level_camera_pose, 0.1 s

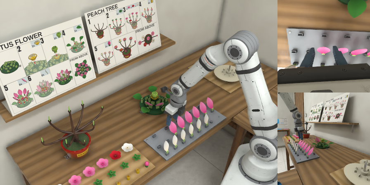R 171 1101 1140, -9 99 9, 67 0 74, 47. Camera 1188, 0 63 78, 100 -1 0
R543775535491599509567500574047

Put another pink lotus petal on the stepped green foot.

R545778533491599510577500564047
